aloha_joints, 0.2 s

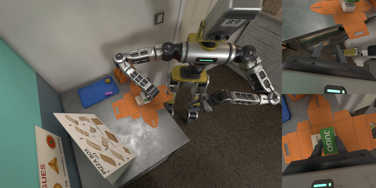R joints 71 79 -85 131 91 -109 -154, 220 -346 926, -44 -22 -87, -45 89 0, 41. L joints 49 38 -73 130 -116 56 -6, 293 -40 926, 2 -72 -69, -100 -2 0, 40. Torso joints 421. Base. Camera 723 -297 1696, -55 -9 -83, -11 99 -4
[0.862, 0.662, -1.265, 2.269, -2.026, 0.983, -0.100, 0.36, 1.237, 1.384, -1.486, 2.279, 1.589, -1.897, -2.685, 0.37, 0.421, 0.000, 0.000, 0.000]

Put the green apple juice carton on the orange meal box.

[0.862, 0.662, -1.265, 2.270, -2.026, 0.982, -0.100, 0.36, 1.201, 1.367, -1.505, 2.255, 1.545, -1.861, -2.692, 0.32, 0.421, 0.000, 0.000, 0.000]
